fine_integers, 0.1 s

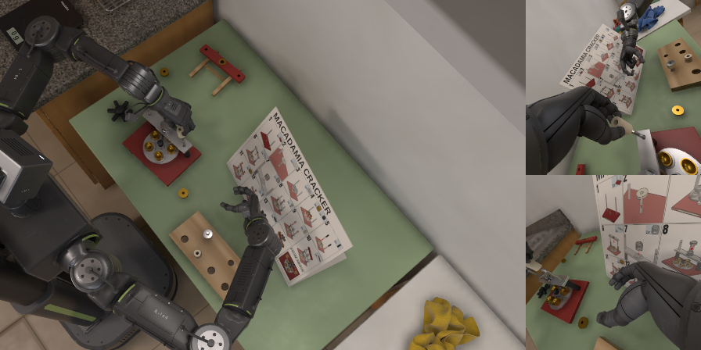R 451 -240 129, -34 82 -47, 91 17 -37, 48, tips 12 9 105, 20 69 105, 6 70 105, -8 34 56, -18 33 50. L 462 -21 210, -1 -4 -100, -49 87 -2, 12, tips 13 -25 105, 20 -51 106, 5 -49 105, -8 -36 47, -18 -36 43. Base. Camera 186 -569 1550, 25 21 -94, 74 -67 4
45104,-23969,12933,-15001,-14515,-4614,4800,1225,887,10488,2018,6913,10503,565,6983,10534,-808,3360,5564,-1822,3264,5004,46243,-2112,20950,7914,-30179,482,1205,1275,-2542,10455,1977,-5072,10574,525,-4942,10493,-811,-3550,4704,-1841,-3552,4254,0,0,0

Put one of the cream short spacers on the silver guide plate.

45100,-23984,12927,-14999,-14514,-4613,4748,1271,850,10486,2015,6930,10503,560,6937,10530,-833,3364,5517,-1810,3252,4948,46237,-2085,20285,7912,-30160,510,0,1385,-3949,10051,1876,-4304,10314,479,-4409,10259,-817,-3562,4694,-1817,-3555,4244,-1,-2,3
